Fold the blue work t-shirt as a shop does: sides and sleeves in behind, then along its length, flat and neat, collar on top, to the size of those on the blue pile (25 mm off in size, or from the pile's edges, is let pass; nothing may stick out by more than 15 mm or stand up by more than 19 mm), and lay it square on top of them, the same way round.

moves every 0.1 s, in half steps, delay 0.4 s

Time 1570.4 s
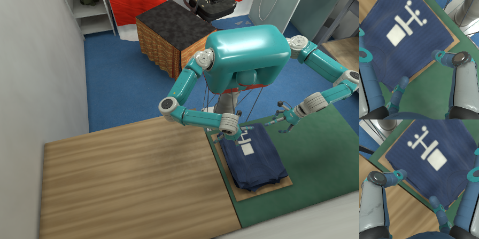C560 R567725357534592519527510404055t500466623i596500609m500534623r404500609e490701380 L625725371461592500474490596055t500535623i596500609m500466623r404500609e706689410

Lr512500509
Lr517500511
Lr519500510
Lr520500509
Lr520500507
Lr521500506
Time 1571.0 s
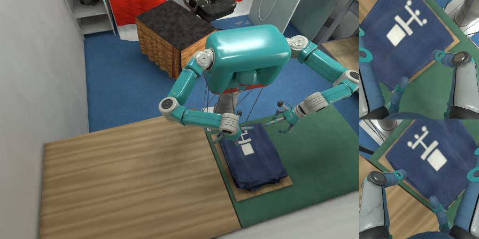C560 R567725357534592519527510404055t500466623i596500609m500534623r404500609e490701380 L625725371461592499474490596055t500535623i596500609m500466623r411500614e706689410

Lr521500504
Lr521500502
Lr521500501
Lr521500499
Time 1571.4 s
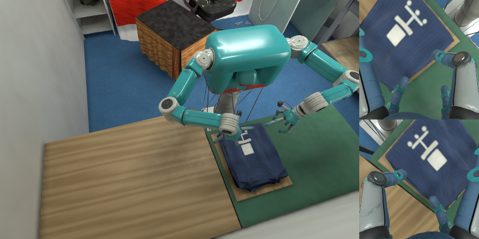C560 R567725357534592519527510404055t500466623i596500609m500534623r404500609e490701380 L625725371461592499474490596055t500535623i596500609m500466623r433500625e706689410

Rr504500503 Lr521500497
Rr515500511 Lr520500496
Rr516500511 Lr518500495
Rr519500511 Lr516500496
